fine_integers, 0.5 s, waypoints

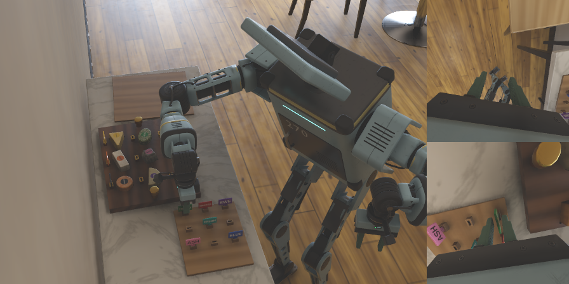R 532 -155 49, 0 -1 -100, -53 -85 0, 19. L 328 392 182, 0 0 -100, 59 -80 0, 48. Base. Camera 1306 750 1441, -52 -52 -68, -72 70 1
53226,-15464,4853,30129,-8687,83,1900,32822,39160,18189,-29822,-9803,-9,4791,0,0,0

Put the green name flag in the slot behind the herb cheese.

53227,-15471,4844,30133,-8689,93,0,32823,39158,18184,-29822,-9802,-8,4791,-4,-10,1
